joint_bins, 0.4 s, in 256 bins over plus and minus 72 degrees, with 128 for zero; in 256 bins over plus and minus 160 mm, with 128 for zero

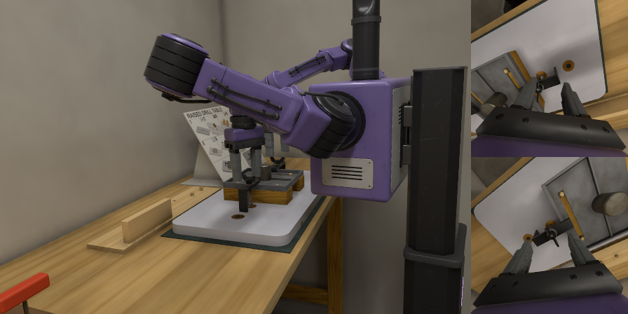R joints 145 48 47 130 -36 -85 100, 372 -166 133, 0 1 -100, 20 98 1, 70. L joints 128 48 68 137 -40 -92 85, 322 117 124, 1 -1 -100, 42 91 -1, 50. Torso joints 706. Base. Camera -186 945 363, 54 -82 -20, -84 -54 -6

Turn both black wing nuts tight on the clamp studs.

140 140 124 123 140 108 124 190 123 117 130 120 125 131 130 135 129 128 128 128
